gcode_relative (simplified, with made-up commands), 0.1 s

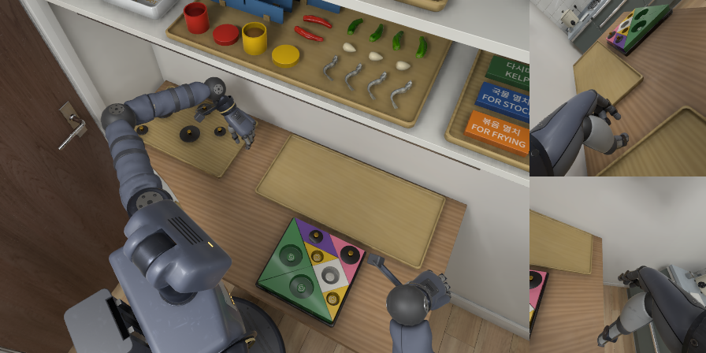R 492 -260 1077, 0 0 -100, 100 0 0, 96, tips 15 -12 123, 21 106 124, 4 106 125, -13 107 122, -28 104 102. L 441 451 900, 0 -1 -100, -34 94 -1, 15, tips 15 -26 124, 15 -68 126, 7 -43 74, -10 -40 66, -22 -39 60. Base. Camera 91 -295 2043, 26 44 -86, 84 -55 -3

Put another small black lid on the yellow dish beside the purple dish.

T2 G91 G1 X-3.4 Y27.5 Z-3.7 A0.0 B0.0 C0.0 S15.1
